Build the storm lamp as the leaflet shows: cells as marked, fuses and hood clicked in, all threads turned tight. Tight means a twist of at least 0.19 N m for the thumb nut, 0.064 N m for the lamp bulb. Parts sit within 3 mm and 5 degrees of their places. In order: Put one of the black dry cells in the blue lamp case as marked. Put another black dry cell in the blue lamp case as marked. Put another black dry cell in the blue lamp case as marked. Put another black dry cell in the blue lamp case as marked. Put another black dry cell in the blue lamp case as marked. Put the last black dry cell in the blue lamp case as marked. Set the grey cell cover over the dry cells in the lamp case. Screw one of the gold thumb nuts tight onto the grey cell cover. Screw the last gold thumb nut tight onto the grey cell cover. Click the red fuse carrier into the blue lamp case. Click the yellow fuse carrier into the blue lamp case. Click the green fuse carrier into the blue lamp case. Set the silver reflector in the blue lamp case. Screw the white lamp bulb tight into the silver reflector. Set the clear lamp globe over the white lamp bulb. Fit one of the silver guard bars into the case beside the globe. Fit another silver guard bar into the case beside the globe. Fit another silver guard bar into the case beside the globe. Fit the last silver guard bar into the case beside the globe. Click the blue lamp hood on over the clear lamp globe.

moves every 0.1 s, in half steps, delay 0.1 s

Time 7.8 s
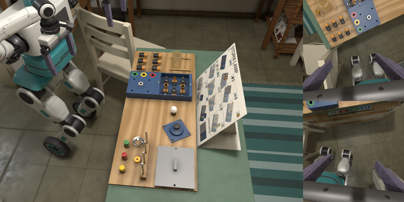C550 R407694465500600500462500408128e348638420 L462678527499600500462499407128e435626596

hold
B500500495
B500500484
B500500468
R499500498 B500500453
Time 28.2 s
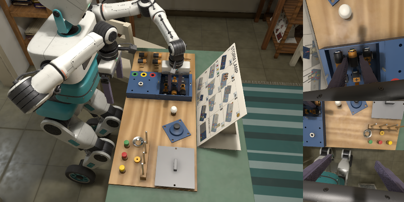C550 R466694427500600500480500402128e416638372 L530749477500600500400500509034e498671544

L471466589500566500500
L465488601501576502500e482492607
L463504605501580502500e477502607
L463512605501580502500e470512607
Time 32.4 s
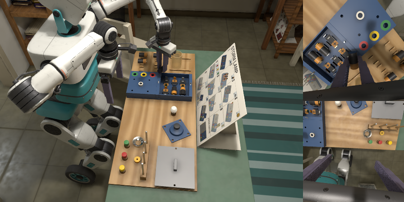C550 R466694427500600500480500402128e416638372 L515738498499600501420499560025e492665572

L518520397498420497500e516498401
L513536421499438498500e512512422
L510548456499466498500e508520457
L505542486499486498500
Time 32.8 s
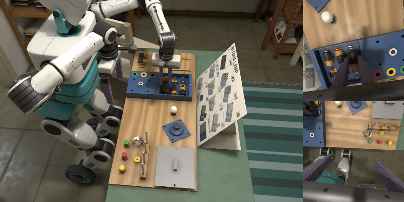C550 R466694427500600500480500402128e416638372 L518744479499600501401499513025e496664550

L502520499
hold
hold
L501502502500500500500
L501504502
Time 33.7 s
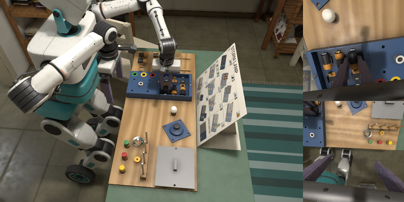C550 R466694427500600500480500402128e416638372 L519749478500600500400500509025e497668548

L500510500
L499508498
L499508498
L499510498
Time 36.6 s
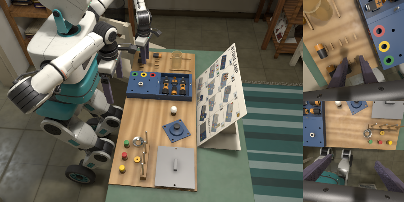C550 R466694427500600500480500402128e416638372 L491748531501600499472499404034e473662600

L478514544501468502500e466540538
L490508520503486500500e488520514
L496502505503496500500
hold
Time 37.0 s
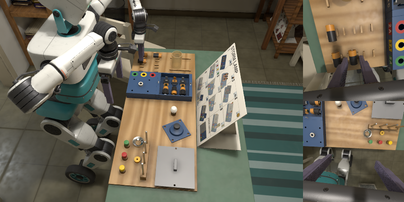C550 R466694427500600500480500402128e416638372 L487750538500600500491500400034e465670610

hold
L501516502500502500505
L502532503501504502500
L502534503
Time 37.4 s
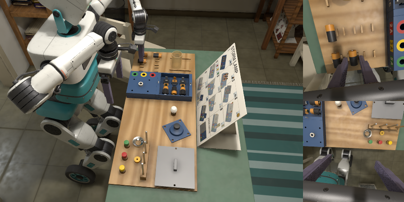C550 R466694427500600500480500402128e416638372 L487752539500600500491500400034e466670609

L503528500
L500516500
hold
hold
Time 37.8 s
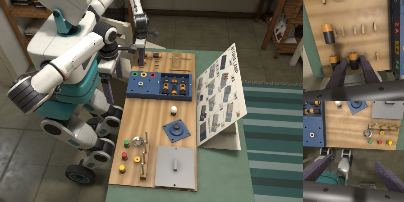C550 R466694427500600500480500402128e416638372 L488757539499600500490500401039e467672609

hold
hold
hold
L500500500500500500479
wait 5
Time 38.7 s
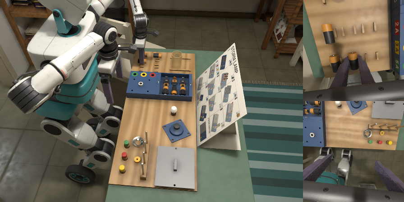C550 R466694427500600500480500402128e416638372 L488757539499600500490500401025e467672609

L502486499
L502460499500502500493
L515440487500514500500
L539434466500532500500e527458465
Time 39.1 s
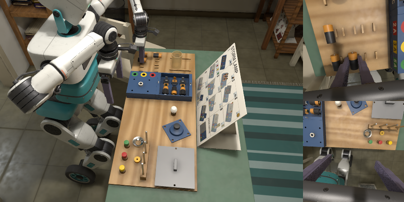C550 R466694427500600500480500402128e416638372 L488753539500600500489500401025e466671609

L565446447500550500500e547450443
L580466433500564500500
L587484429500572500500
L588496427499574498500
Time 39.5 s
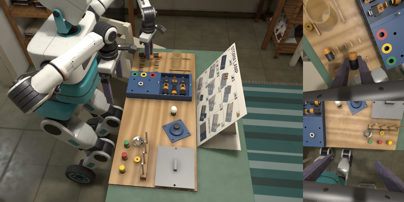C550 R466694427500600500480500402128e416638372 L500742529499600501456500410025e476663598

L590502426499572498500
L590506426499572498500e551508415
L591506425498574497500e545510412
L593504427498574497500
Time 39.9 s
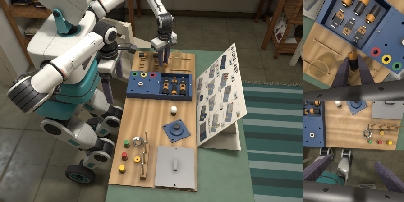C550 R466694427500600500480500402128e416638372 L519742512498600501415499447025e489663579

L588504430500570497500
L583506434500566497500
L565516450498552497500
L535532477498526497500
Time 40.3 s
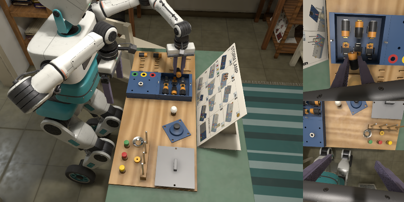C550 R466694427500600500480500402128e416638372 L538742497499600501400499497025e496668558

L512532496500508497500
L504518502
hold
hold
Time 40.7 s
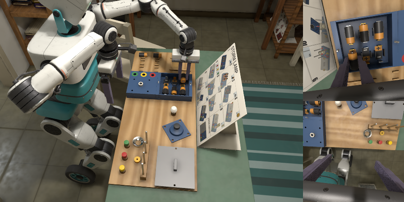C550 R466694427500600500480500402128e416638372 L542748493500600500400500510025e498673553

hold
L498502501
L499506498
L499508498e499496498
L500510500
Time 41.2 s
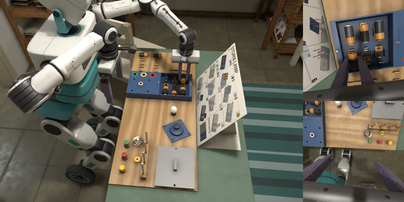C550 R466694427500600500480500402128e416638372 L542749493500600500400500509025e498673553

L500508500
L498510501
L500510503
L501510502
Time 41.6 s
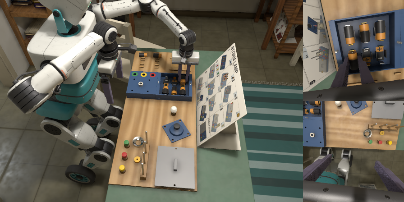C550 R466694427500600500480500402128e416638372 L542751494500600500400500509025e498673553

L501508502
L501510502
hold
L500504500
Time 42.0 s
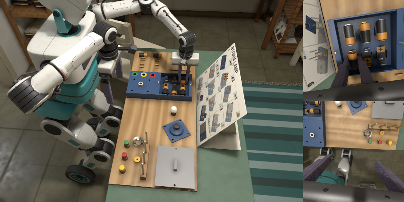C550 R466694427500600500480500402128e416638372 L542753494500600500400500509025e498674553

hold
hold
hold
L500500500500500500510
L500500500500500500509
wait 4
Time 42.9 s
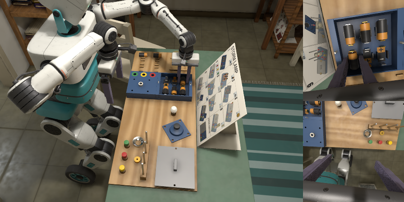C550 R466694427500600500480500402128e416638372 L542753494500600500400500509034e498675553

L500484500
L498458501
L494434512499510498500
L483418530500526500500e486456538
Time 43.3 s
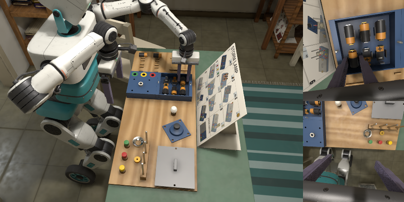C550 R466694427500600500480500402128e416638372 L542751494500600500400500509034e498673554

L467424557501544502500e479458563
L454446579501562502500e472474590
L447474594500574500500e467492607
L444492599501578502500e461504606
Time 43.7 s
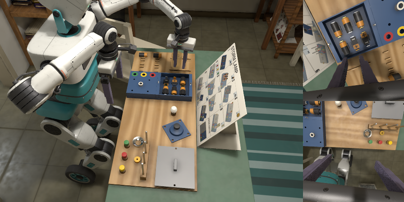C550 R466694427500600500480500402128e416638372 L537735503500600500406500533034e494665567

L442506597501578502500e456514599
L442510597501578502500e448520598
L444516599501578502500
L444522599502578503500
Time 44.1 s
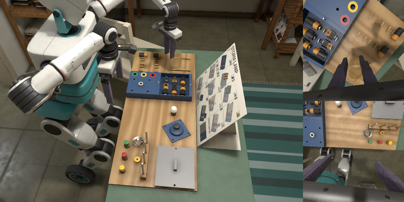C550 R466694427500600500480500402128e416638372 L525733523501600500439501580034e483667590

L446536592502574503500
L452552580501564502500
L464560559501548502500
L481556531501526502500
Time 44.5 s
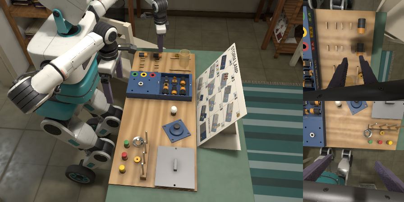C550 R466694427500600500480500402128e416638372 L514740544501600500491500600034e469676608

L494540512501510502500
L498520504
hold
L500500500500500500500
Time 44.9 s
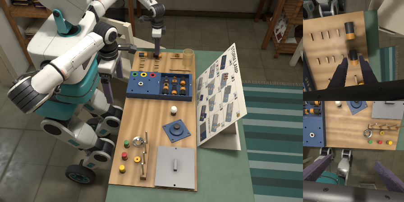C550 R466694427500600500480500402128e416638372 L510750550500600500509500600034e466680611

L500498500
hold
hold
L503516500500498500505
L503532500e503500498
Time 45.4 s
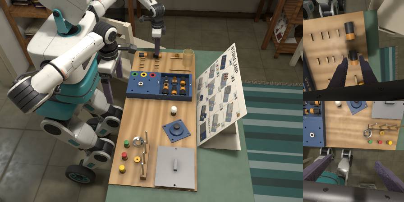C550 R466694427500600500480500402128e416638372 L510750550500600500509500600034e466680611

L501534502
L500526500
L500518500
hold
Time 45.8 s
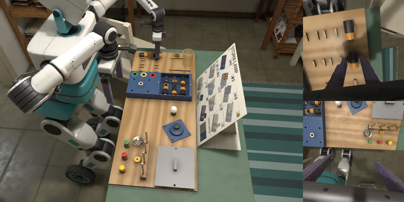C550 R466694427500600500480500402128e416638372 L510756550500600500509500600039e466680611

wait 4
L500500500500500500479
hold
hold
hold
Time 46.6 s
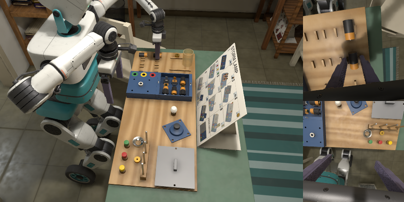C550 R466694427500600500480500402128e416638372 L510757550500600500509500600033e466681611

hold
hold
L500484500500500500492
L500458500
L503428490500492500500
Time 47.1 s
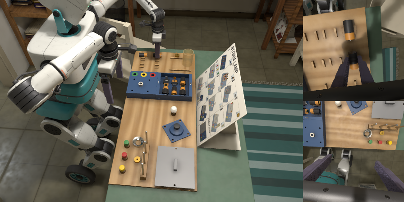C550 R466694427500600500480500402128e416638372 L510757551500600500509500600025e466680611

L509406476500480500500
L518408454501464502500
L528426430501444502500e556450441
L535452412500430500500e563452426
